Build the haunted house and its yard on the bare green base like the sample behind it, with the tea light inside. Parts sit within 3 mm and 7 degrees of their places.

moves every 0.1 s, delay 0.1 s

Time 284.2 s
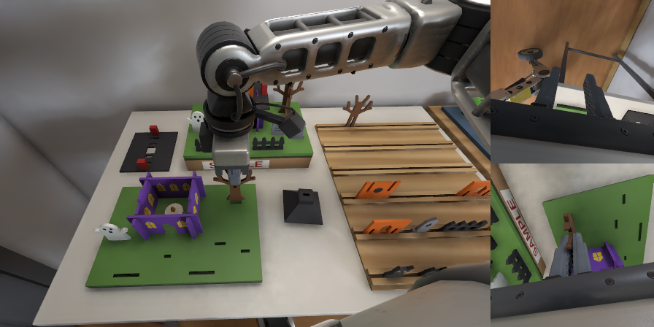C550 R494589308500600500503500400005e565530320 L382575269499600500497500600034e372532198 E483550

hold
hold
R500500500
R500501500
R500503500
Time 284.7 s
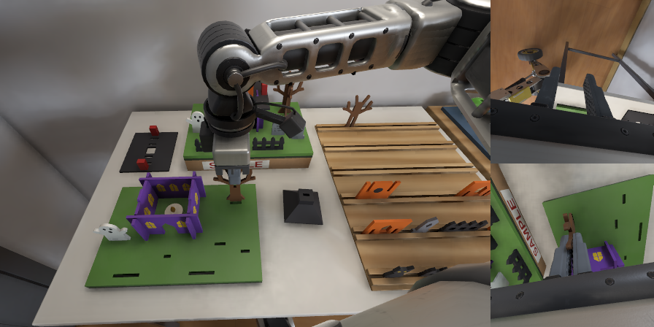C550 R495588308500600500503500400005e566530320 L382575269500600500497500600034e372532198 E483550

R500505500
R500506500
R500506500
R500506500
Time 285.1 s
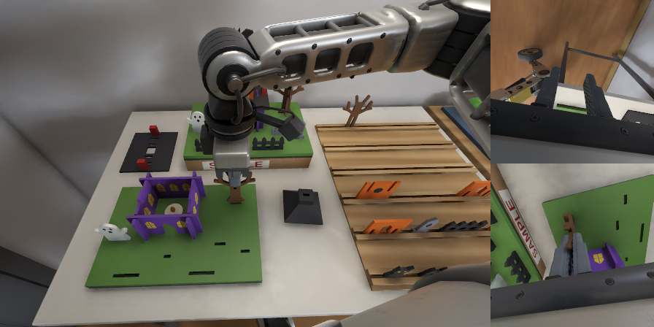C550 R495590308500600500503500400005e566531320 L382575269500600500497500600034e372532198 E483550

R500506500
R500505500
hold
R500501500
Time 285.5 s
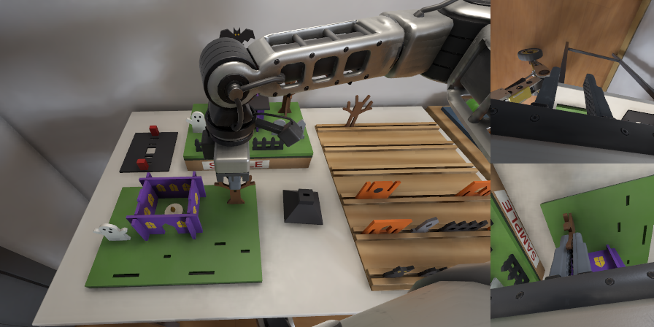C550 R495592308500600500503500400005e565532320 L382575269500600500497500600034e372532198 E483550

hold
hold
R500501500500500500519
hold
hold
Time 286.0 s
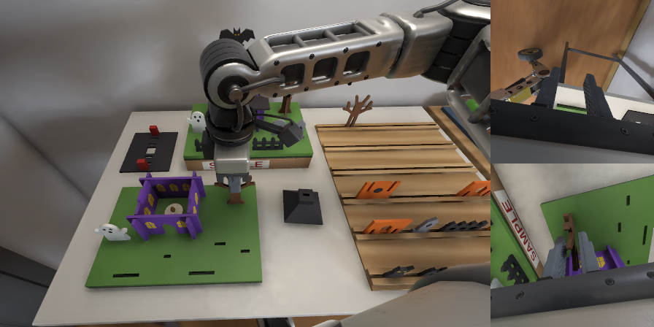C550 R495593308500600500503500400024e566532320 L382575269500600500497500600034e372532198 E483550

hold
hold
hold
hold
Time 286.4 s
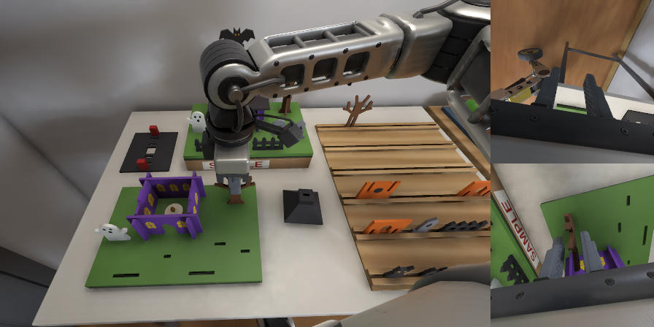C550 R495593308500600500503500400024e565532320 L382575269500600500497500600034e372532198 E483550

R501485500
R502469501
R505459504e506475497
R510457508e512475495
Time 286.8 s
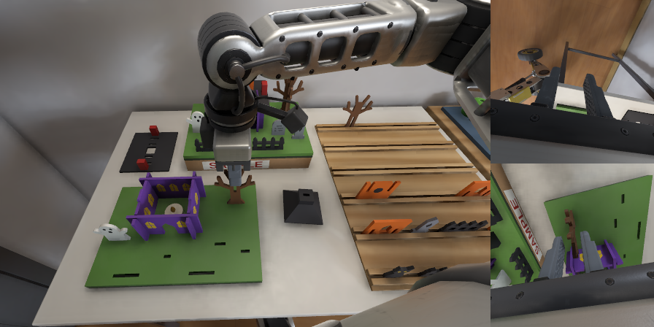C550 R496582309500600500503500400024e567526319 L382575269500600500497500600034e372532198 E483550

R517459513e518481493
R524466518
R531473523
R537480527
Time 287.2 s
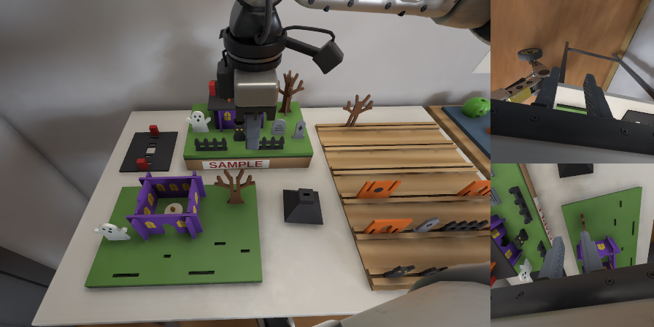C550 R506566317500600500503500400024e577520316 L382574269500600500497500600034e373532198 E483550

R541487530
R542493532
R542499532
R543503532
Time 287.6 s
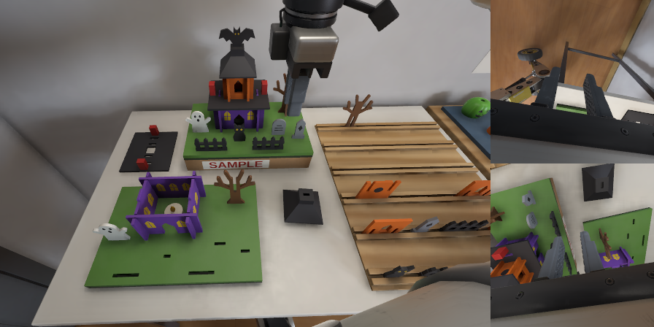C550 R521562328500600500503500400024e588521311 L382574269500600500497500600034e372532198 E483550

R543506532
R542507532e521504485
R542508532
R542508532
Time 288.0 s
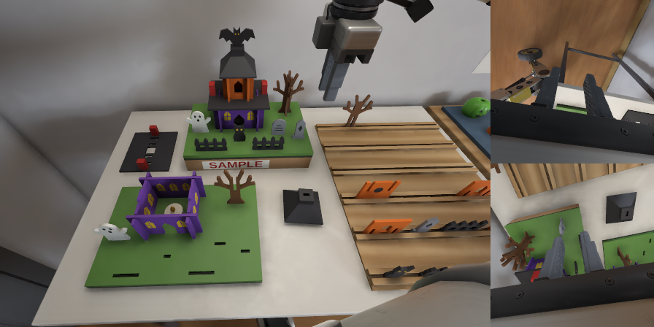C550 R542565344500600499503500400024e600525303 L382575269500600500497500600034e372532198 E483550

R542510532
R542509532
R542509532
R542511531
